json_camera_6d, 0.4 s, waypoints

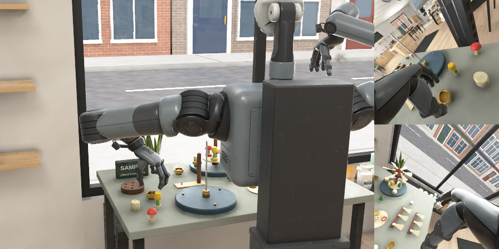R 482 -195 1701, -1 97 24, -17 -24 96, 96, tips 17 -13 122, 29 106 123, 6 107 125, -18 107 121. L -127 210 1692, -1 97 25, -96 -7 27, 56, tips 17 -10 123, 27 -83 124, 6 -83 125, -13 -40 66. Base. Camera 670, 1 -97 -24
{"right": {"position": [0.482, -0.195, 1.701], "rotation": [-0.985, 0.034, -0.168, -0.171, -0.238, 0.956], "gripper": 0.096, "thumb": [0.017, -0.013, 0.122], "index": [0.029, 0.106, 0.123], "middle": [0.006, 0.107, 0.125], "ring": [-0.018, 0.107, 0.121]}, "left": {"position": [-0.127, 0.210, 1.692], "rotation": [-0.278, 0.237, -0.931, -0.961, -0.074, 0.268], "gripper": 0.056, "thumb": [0.017, -0.010, 0.123], "index": [0.027, -0.083, 0.124], "middle": [0.006, -0.083, 0.125], "ring": [-0.013, -0.040, 0.066]}, "base": [0.000, 0.000, 0.000]}

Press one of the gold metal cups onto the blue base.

{"right": {"position": [0.482, -0.195, 1.701], "rotation": [-0.985, 0.035, -0.167, -0.171, -0.238, 0.956], "gripper": 0.096, "thumb": [0.017, -0.013, 0.122], "index": [0.029, 0.106, 0.124], "middle": [0.006, 0.107, 0.125], "ring": [-0.018, 0.107, 0.121]}, "left": {"position": [-0.127, 0.227, 1.694], "rotation": [-0.278, 0.237, -0.931, -0.961, -0.074, 0.268], "gripper": 0.047, "thumb": [0.017, -0.016, 0.123], "index": [0.026, -0.078, 0.124], "middle": [0.006, -0.078, 0.125], "ring": [-0.013, -0.040, 0.066]}, "base": [0.000, 0.000, 0.000]}
